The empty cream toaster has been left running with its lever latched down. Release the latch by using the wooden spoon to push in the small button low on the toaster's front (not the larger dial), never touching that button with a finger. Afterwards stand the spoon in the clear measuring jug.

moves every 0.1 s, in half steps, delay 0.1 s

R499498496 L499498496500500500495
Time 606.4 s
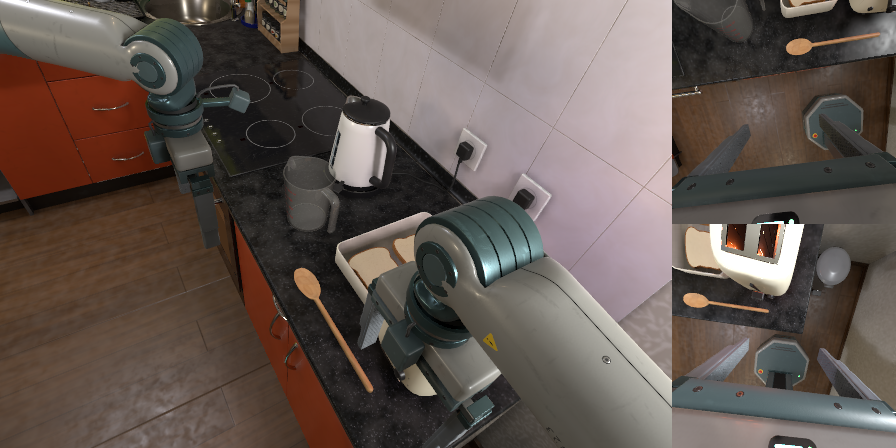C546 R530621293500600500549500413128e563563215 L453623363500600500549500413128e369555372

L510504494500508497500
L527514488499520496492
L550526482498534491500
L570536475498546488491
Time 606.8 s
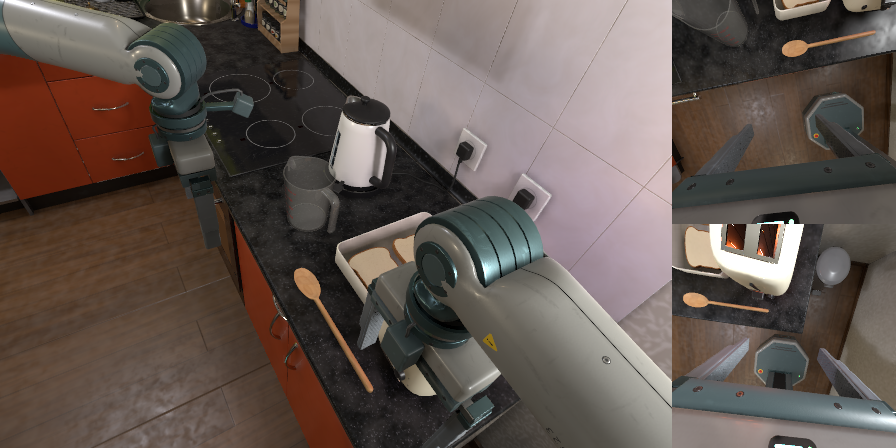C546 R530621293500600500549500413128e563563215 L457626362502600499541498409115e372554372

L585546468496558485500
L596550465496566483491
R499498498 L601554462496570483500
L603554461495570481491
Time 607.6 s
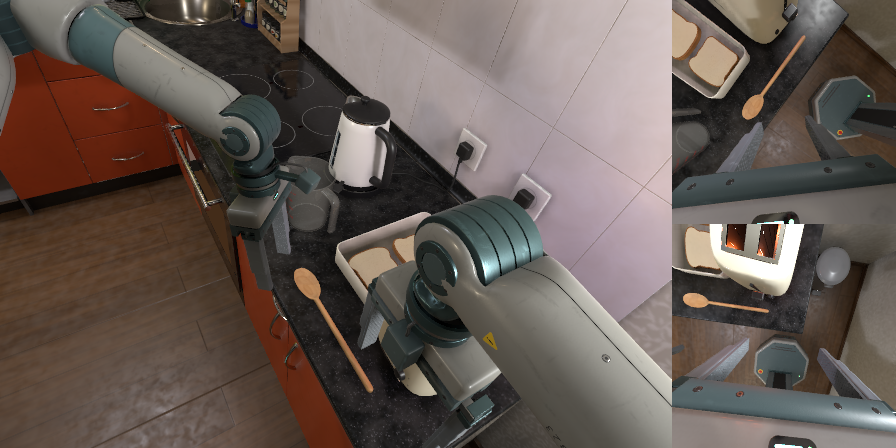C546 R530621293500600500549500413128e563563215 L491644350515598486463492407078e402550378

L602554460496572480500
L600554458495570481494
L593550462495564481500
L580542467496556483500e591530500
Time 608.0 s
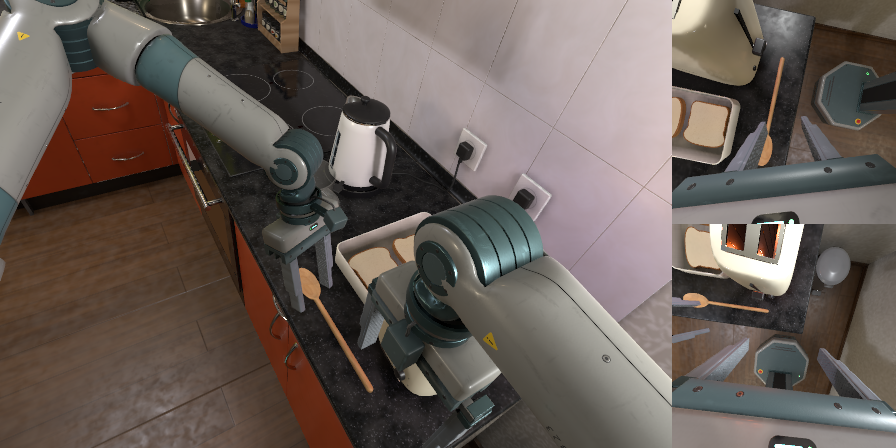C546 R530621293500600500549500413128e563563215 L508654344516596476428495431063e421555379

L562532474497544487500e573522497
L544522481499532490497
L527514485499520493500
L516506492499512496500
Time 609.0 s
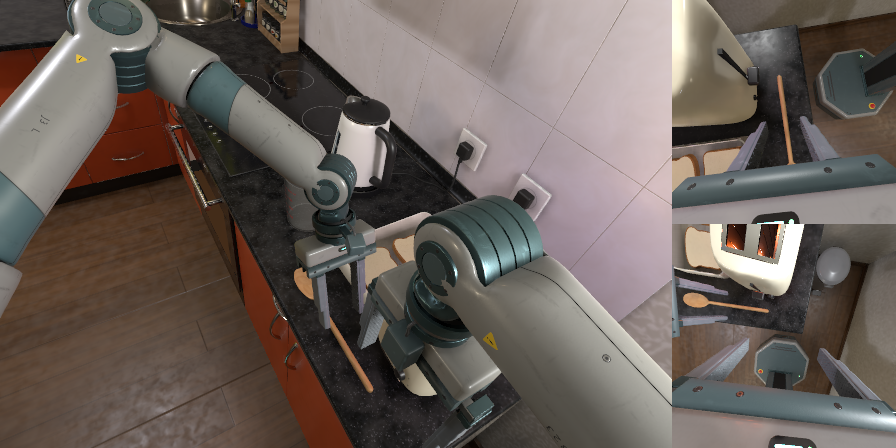C546 R530621293500600500549500413128e563562216 L518660340516594470413500450060e432559379

hold
L499498496
L498496494
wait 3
L502518490500500500492
L506540482500500500481
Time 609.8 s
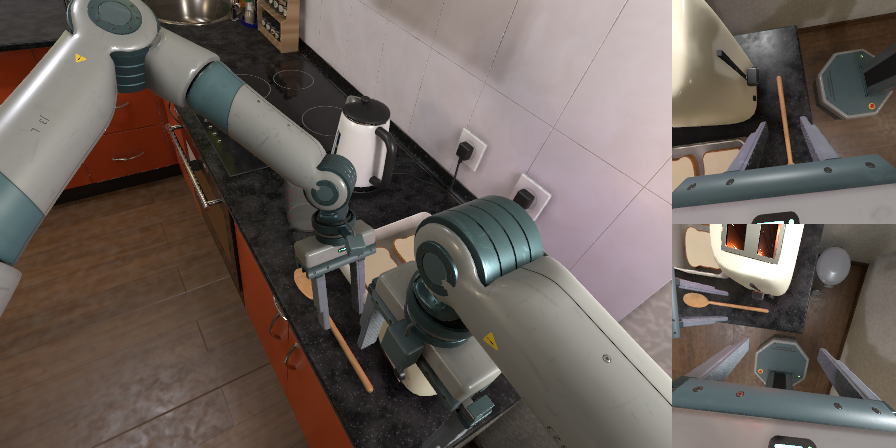C546 R530621293500600500549500413128e563562216 L518659340516594470413500450060e432559379

L511566473
L514578470
L514570473
L509550480e540518492
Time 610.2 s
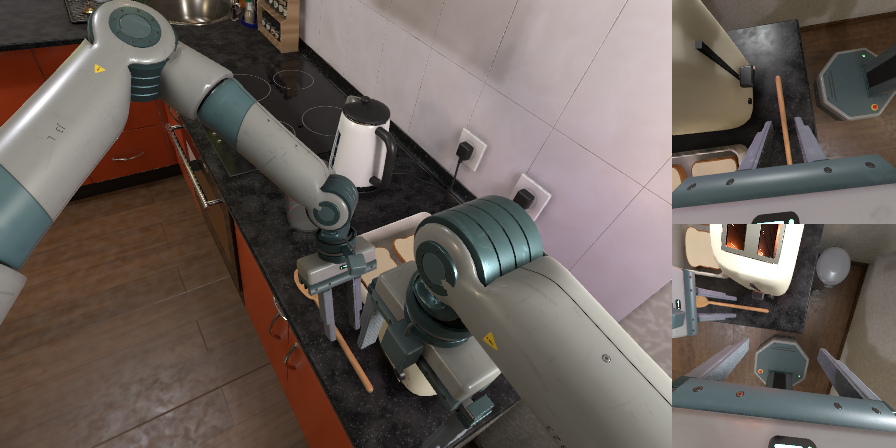C546 R530621293500600500549500413128e563562216 L520671336516594470413499451041e440564378

L504528486e528506493
L501514492
hold
hold
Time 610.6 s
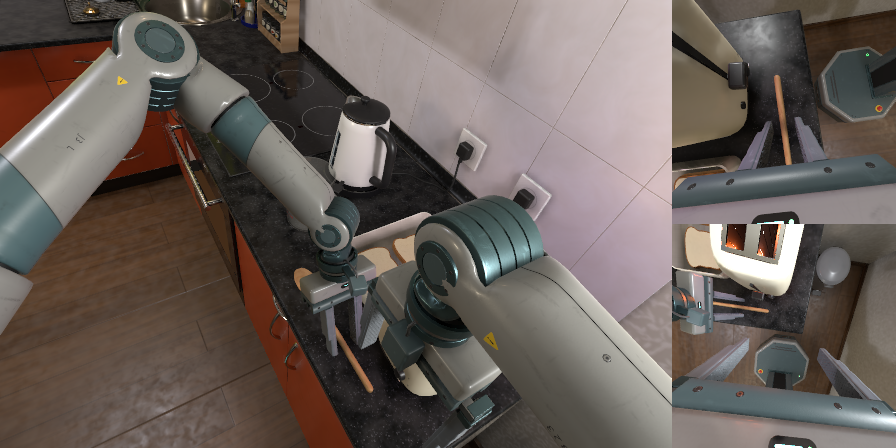C546 R530621293500600500549500413128e563562216 L521676334516594470413499450041e443565377

hold
L500498497502500499460
hold
hold
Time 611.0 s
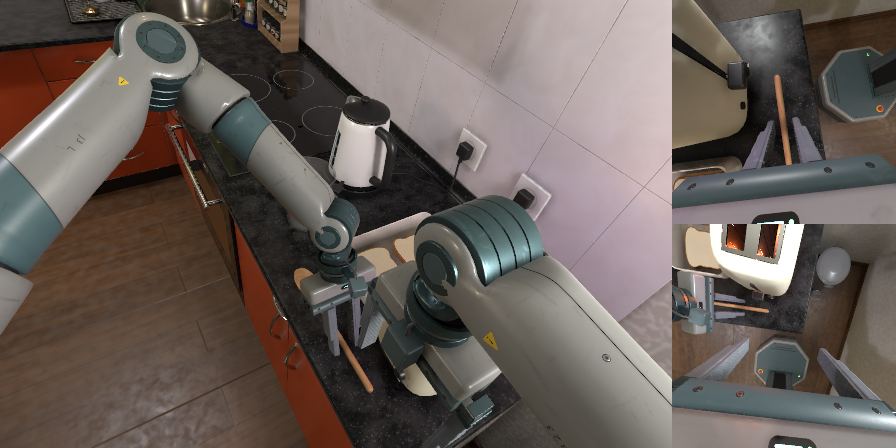C546 R530621293500600500549500413128e563562216 L521676334517594471413500450011e443564377

hold
hold
hold
L497478497498496501500
L495460494497492500500
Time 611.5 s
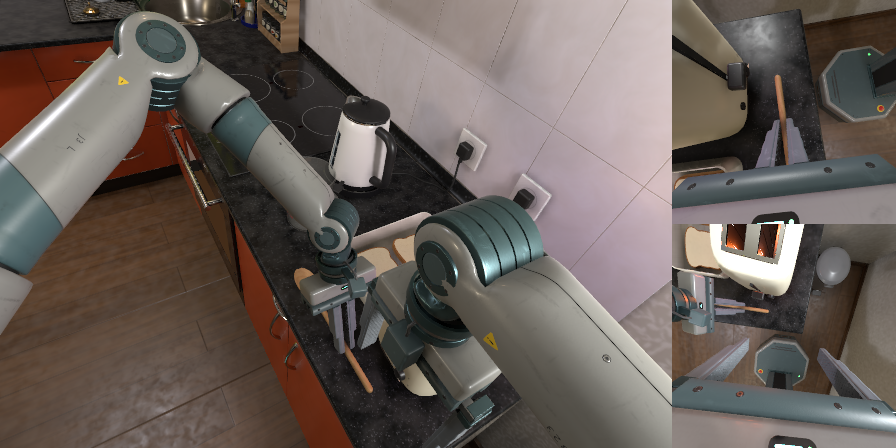C546 R530621293500600500549500413128e563562216 L521676334517594471413500450010e443564377

L491452486496478501500
L486458480491464502500
L481474474488448505500
L478484471484438506500
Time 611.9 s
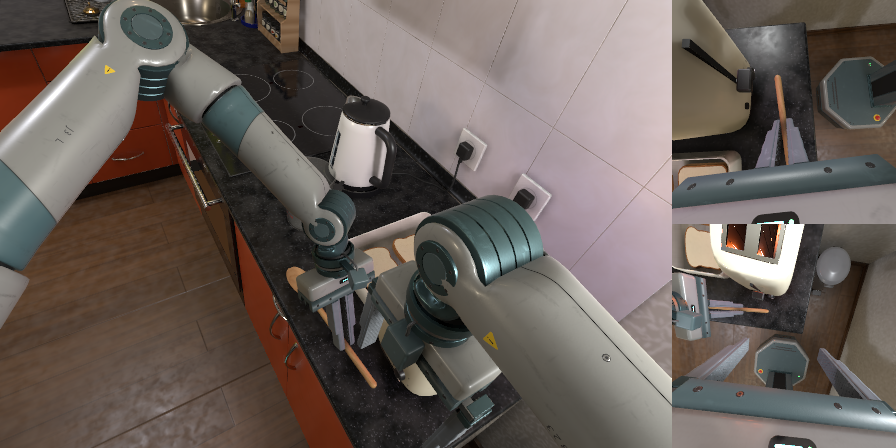C546 R530621293500600500549500413128e563562216 L519670332521593470422497438010e438558376

L476492468481430505500
L476494468481430505500e511436470
L478494471484440506500e523432462
L484494477488454505500e535436458
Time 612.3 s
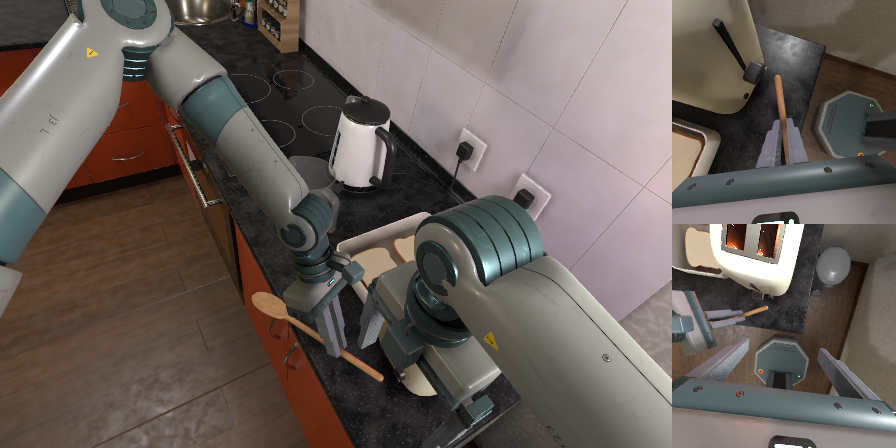C546 R530621294500600500549500413128e563562216 L515668327530591470452487413010e439547372

L487496482493462504500e539446457
L487498485493466504500e535458463
L487498485493468504500e517478480
L486498483493468504500e492508506
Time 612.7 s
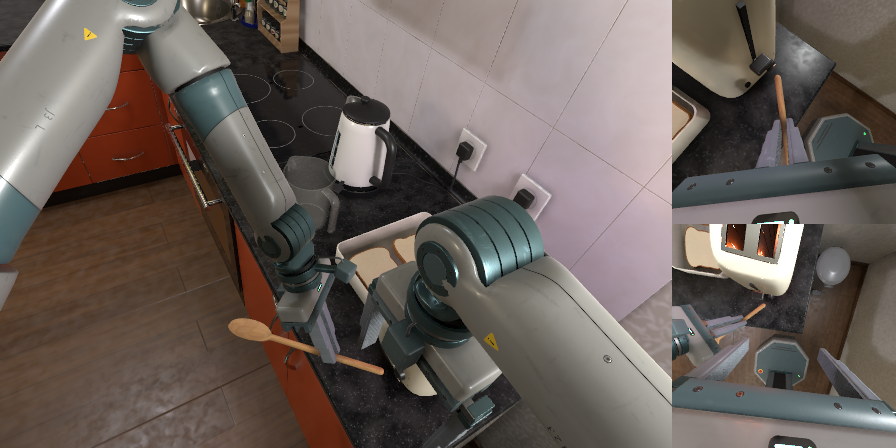C546 R530621293500600500549500413128e563562216 L513668324535590473474481405010e444538365

L485498482493468504500e465540537
L486498483491466502500e451560551
L487498485491466502500e453566550
L486498480488458502500e452574548
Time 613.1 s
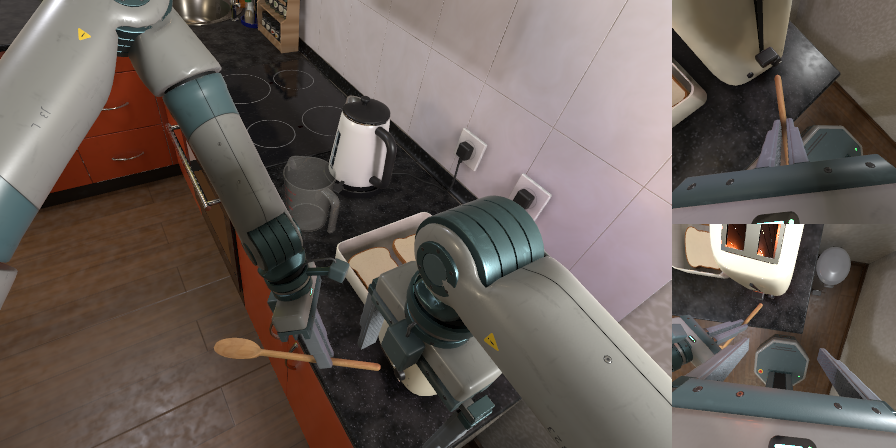C546 R530621293500600500549500413128e563562216 L511668322538589476493477403010e436547372

L482498476487446503500
L484496477484440503500
L490496482486442502500e482562525
L504500492488456502500e505534509
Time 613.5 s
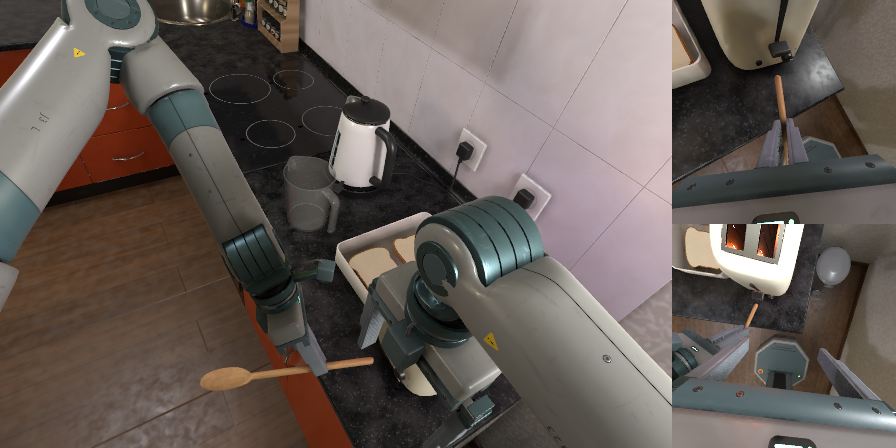C546 R530621293500600500549500413128e563562215 L508668319543589482524469408010e429560379

L518502500491470502500
L522504505
L517502504498492501500
L508500501
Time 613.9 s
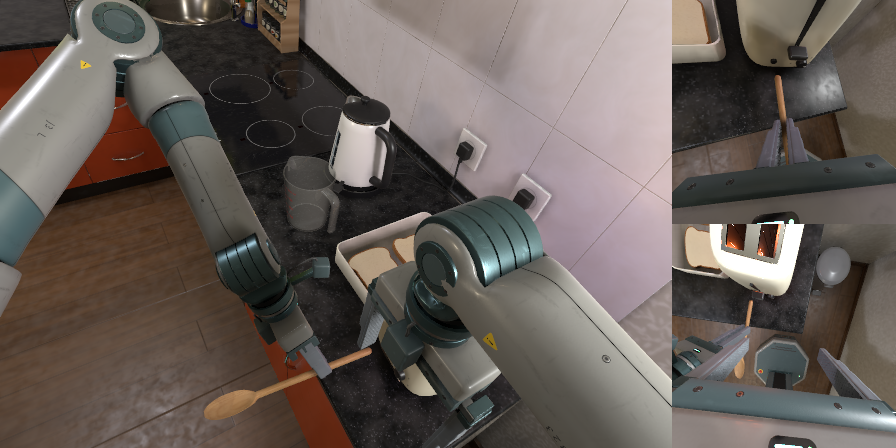C546 R530621293500600500549500413128e563563216 L511668319545588485539466415010e431562379

hold
hold
hold
L513498503
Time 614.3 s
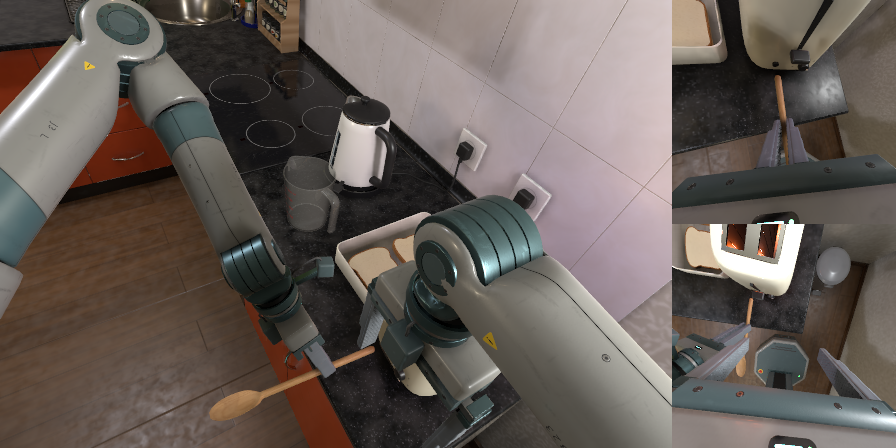C546 R530621293500600500549500413128e563563216 L512668320545588486540466415010e432562379

L522498508
L529498510
L526498509
L519498507
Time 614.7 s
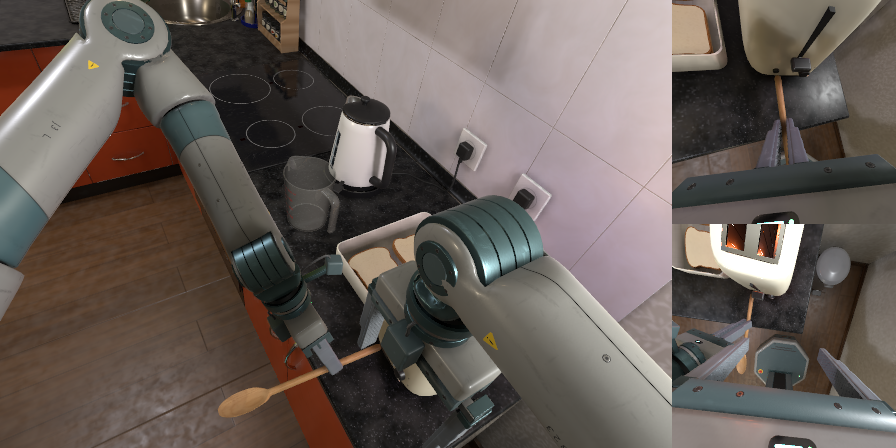C546 R530621293500600500549500413128e563563216 L516669321544588485540466415010e435560378

L511498504
L507496502
hold
hold
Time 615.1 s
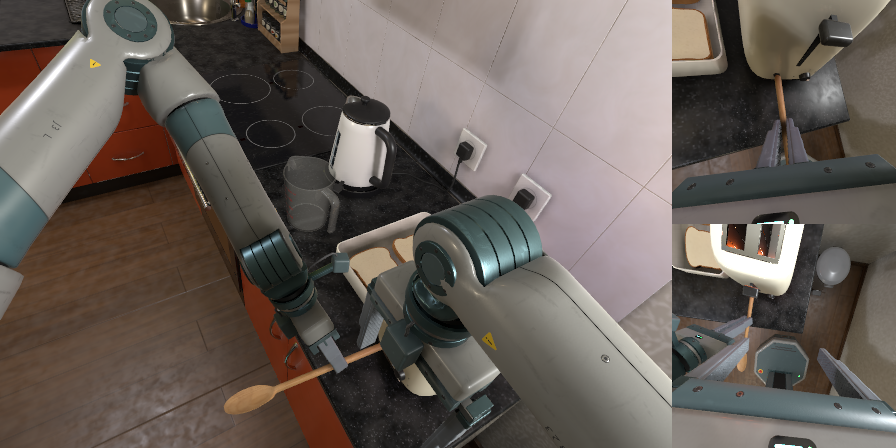C546 R530621293500600500549500413128e563563216 L517668322544589485540466415010e436559377

hold
L489492493
L471480490503498497500
L457454505508498491500
L455428530514496486500
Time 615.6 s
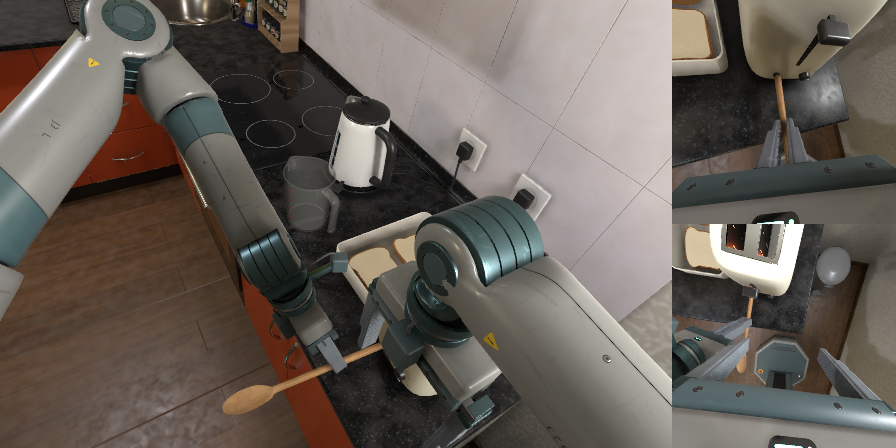C546 R530621294500600500549500413128e563563216 L515667321545588486540466415010e431559379

L471404568520494481500
L490392597525492477500
L505384615528490474500
L512382620528490471500e382496496
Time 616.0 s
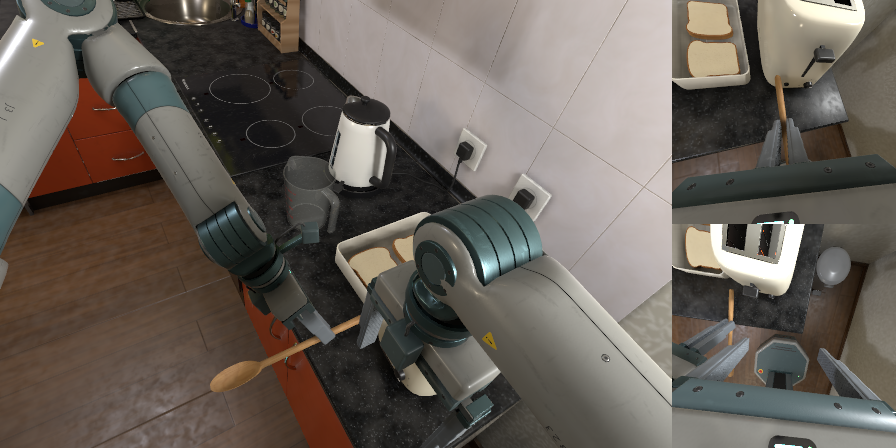C546 R530621293500600500549500413128e563563216 L511651334556583498539471413010e410554379

L512380623531490472500e388510497
L509380623531490472500
L509378623531488472500
L509378623530488470500
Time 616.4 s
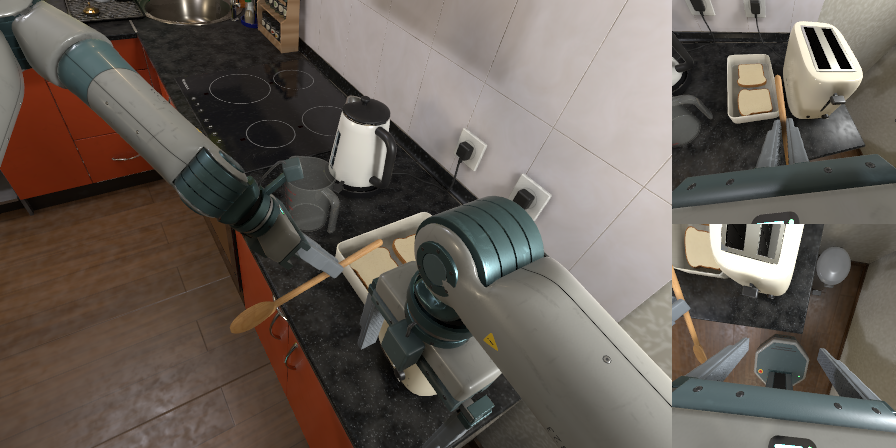C546 R530621293500600500549500413128e563563215 L513631355569571514540480410010e391556379

L509376620530488470500
L509378620530490470500
L507384621530490470500
L506392625528490471500
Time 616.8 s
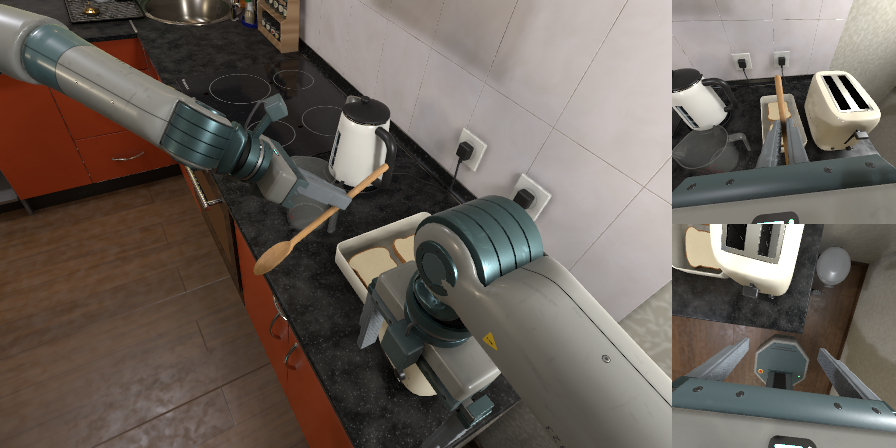C546 R530621293500600500549500413128e563563215 L515610376579554529542488410010e379562378

L506406633528490471500
L506424638527490473500
L506446641525490474500
L503466641523492478500
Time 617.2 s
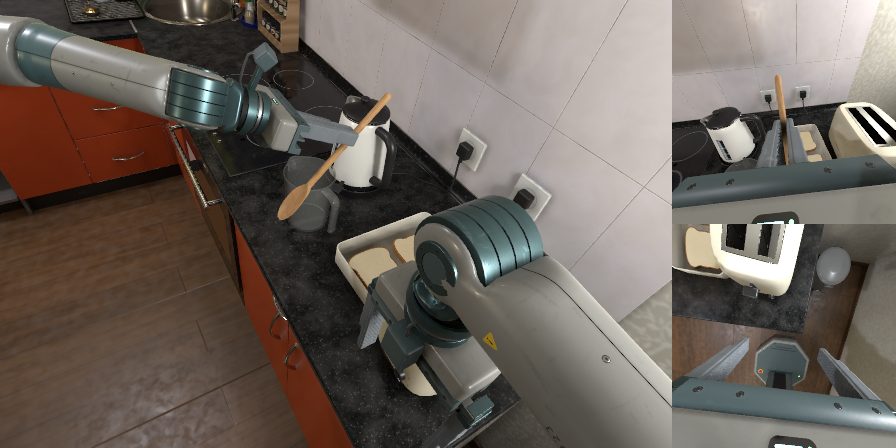C546 R530621293500600500549500413128e563563215 L516595400584535541546495411010e375569378

L502486636519494482500
L503500625516494484500
L501508598513496487500
L501510570508496491500
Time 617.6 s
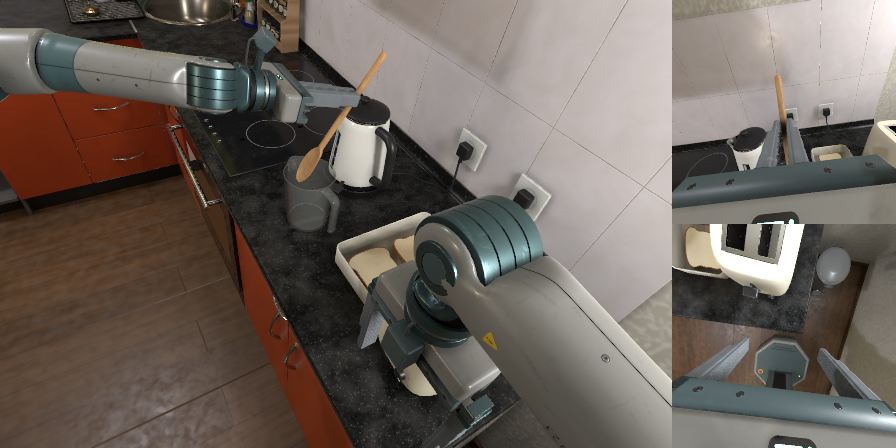C546 R530621294500600500549500413128e563563215 L518593424586521547548499413010e376574380

L501506538506498495500
R499498496 L500502518
hold
hold
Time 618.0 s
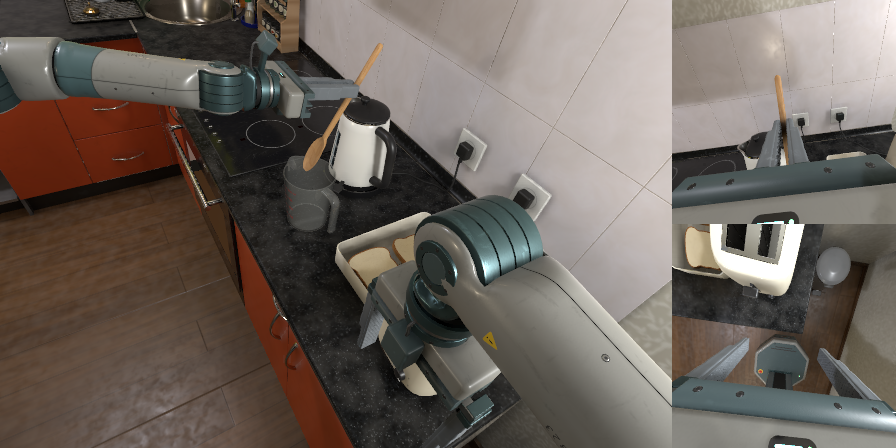C546 R530621293500600500549500413128e563563215 L518595431586517549549500413010e377576380

hold
L496518495
L494542492
L491568492
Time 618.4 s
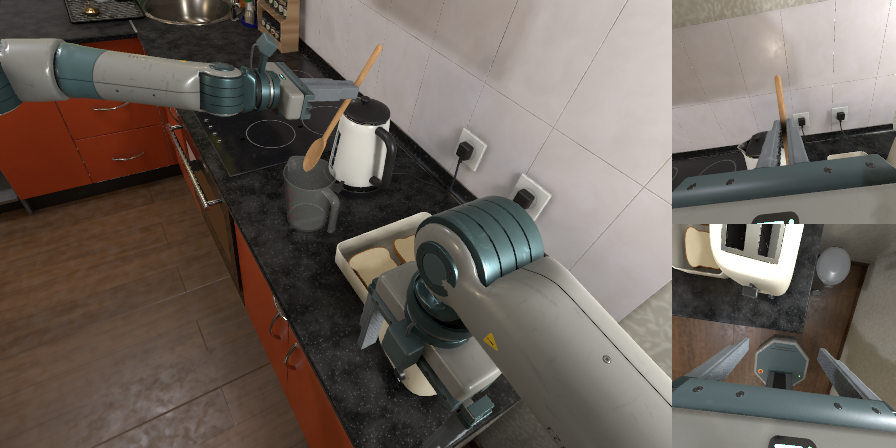C546 R530621293500600500549500413128e563563215 L517598431586517549550500413010e377577381

L490584491
L488594492e501532504
L487596490e507524505
L487596490e512514505
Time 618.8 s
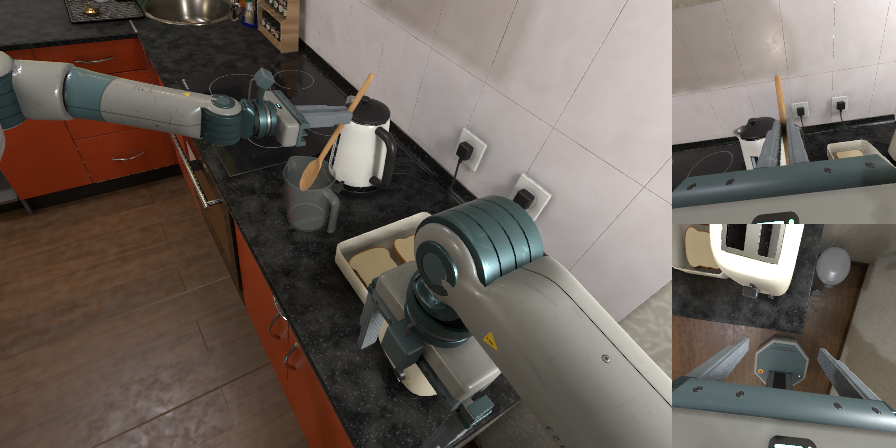C546 R530621293500600500549500413128e563563215 L516613430586517549550500413011e376583381

L488594489e515508506
L491582492e525504508
L494564492e521500506
L495544494e521496506
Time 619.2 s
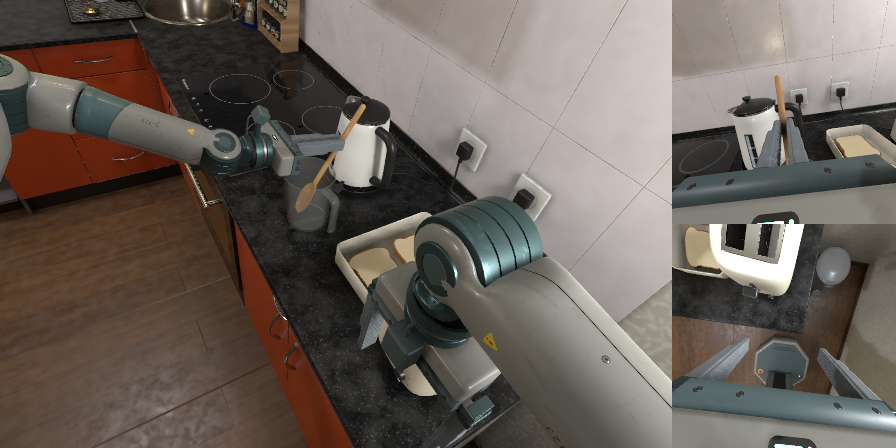C546 R530621293500600500549500413128e563563215 L514629430586517549549500413011e379585382

L495530494e514496504
L497516497e517492504
L499508496e513490503
hold
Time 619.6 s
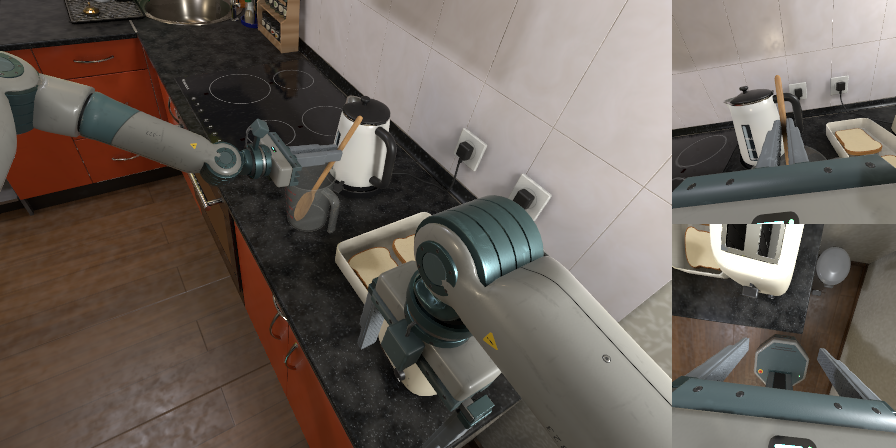C546 R530621293500600500549500413128e563563215 L514633429586517549549500413011e380584382

hold
hold
hold
L499498498500500500539
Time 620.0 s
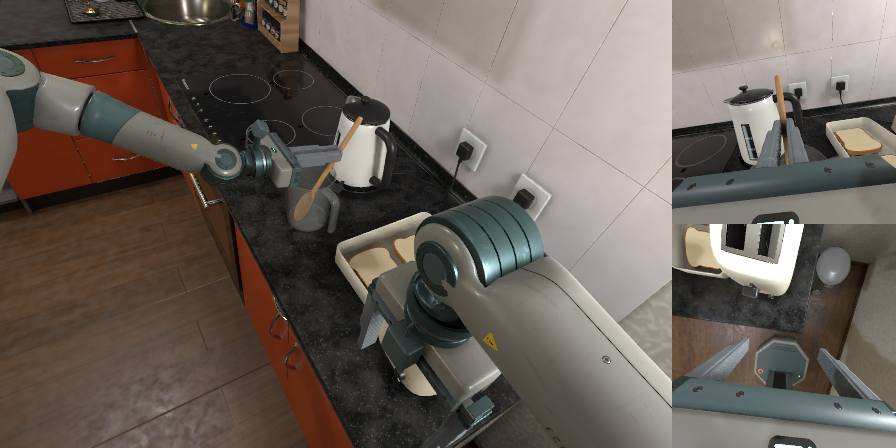C546 R530621293500600500549500413128e563563215 L514633429586517549550500413011e381584382

L499500498
hold
Le510492502
L496494495500500500511
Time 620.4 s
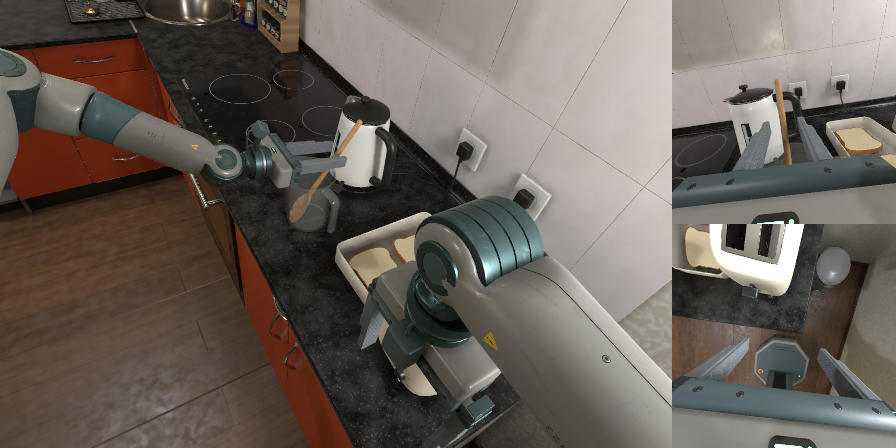C546 R530621293500600500549500413128e563563215 L514634429586517549549500413050e381583383

L481488487e489492496
L465480477500500500523e459502488
L443470466e424530477
L433460460e398570465
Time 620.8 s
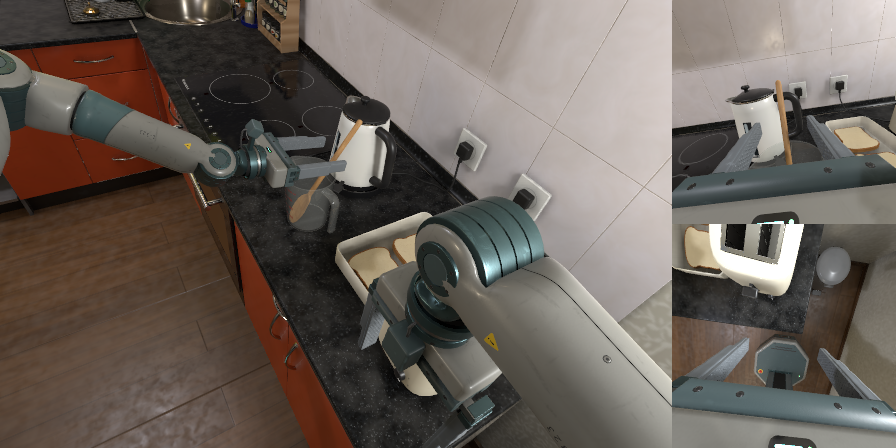C546 R530621293500600500549500413128e563563215 L509631427585517549550500413084e374584381

L430454457500500500529
L434448456
L439442457502502499514
L445444462
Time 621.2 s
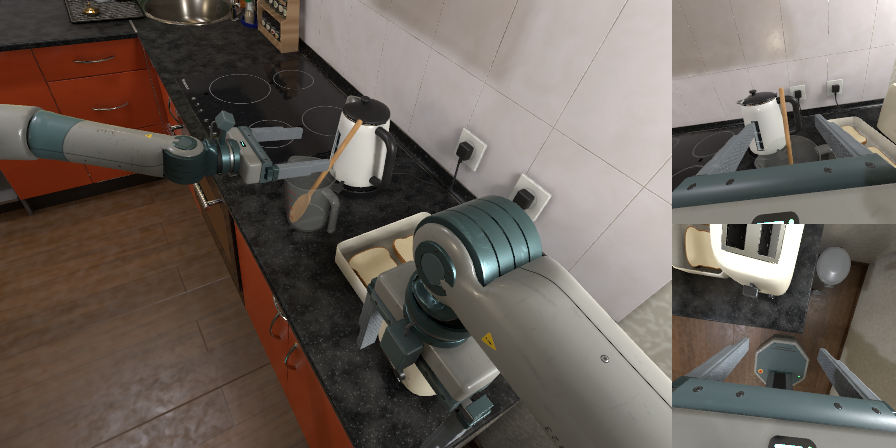C546 R530621293500600500549500413128e563563215 L497623420585517549550500413126e357602373

L450452469
L465462477
L478476487
L489486493
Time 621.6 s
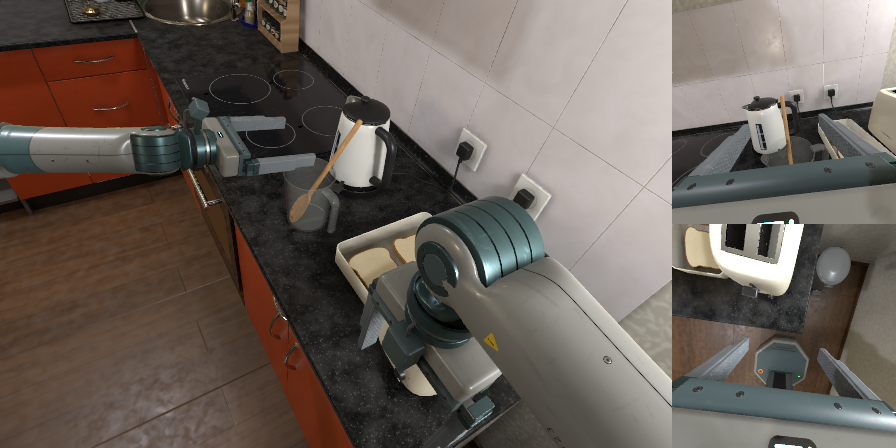C546 R530621293500600500549500413128e563563215 L491617416586517549549500413126e349608368

hold
hold
L499496496
hold
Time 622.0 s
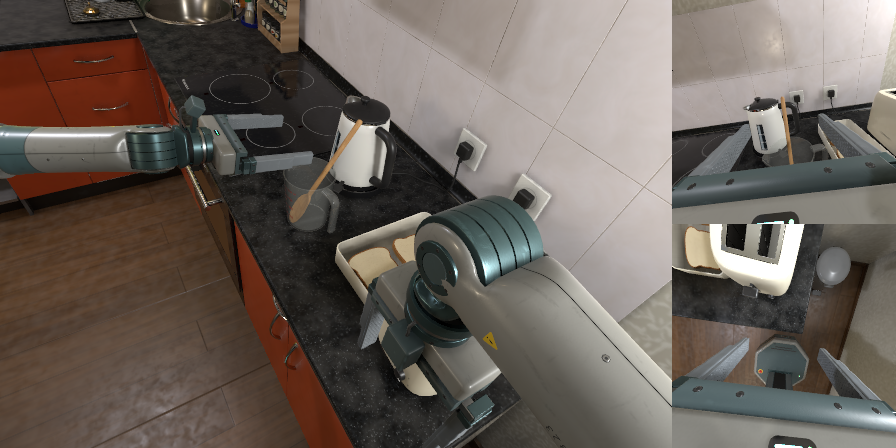C546 R530621293500600500549500413128e563563215 L490616416586517549549500413126e349608367

hold
hold
hold
hold
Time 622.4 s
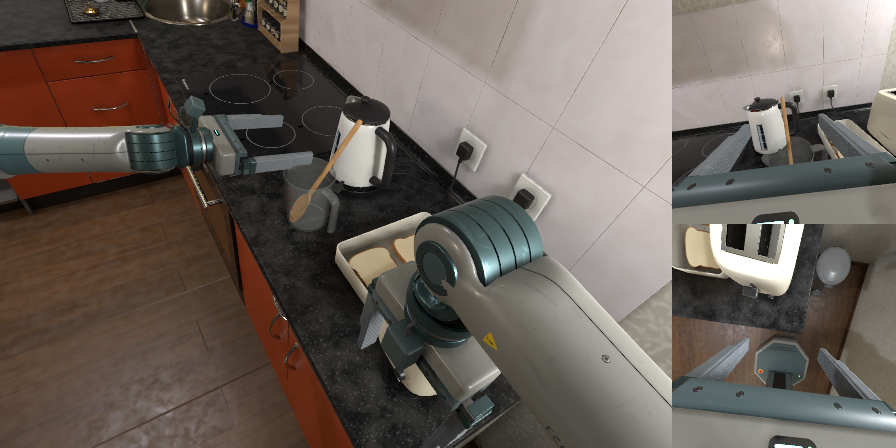C546 R530621293500600500549500413128e563563215 L490616416586517549549500413126e349608367

hold
hold
hold
hold
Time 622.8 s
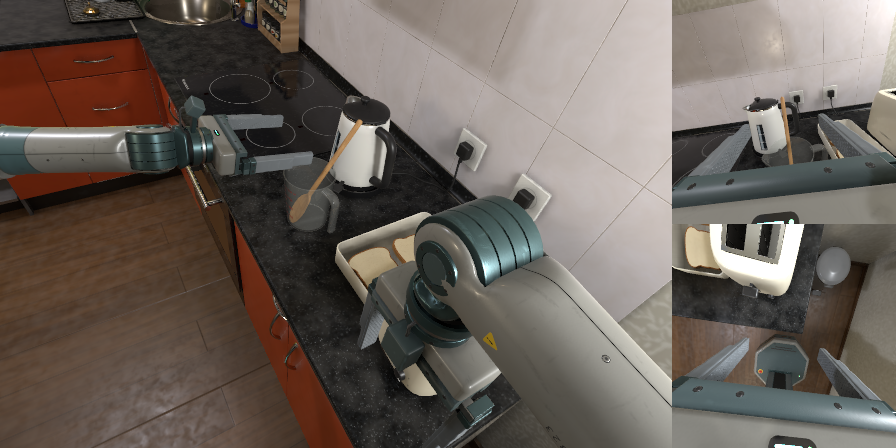C546 R530621293500600500549500413128e563563215 L490616416586517549549500413126e349608367

done
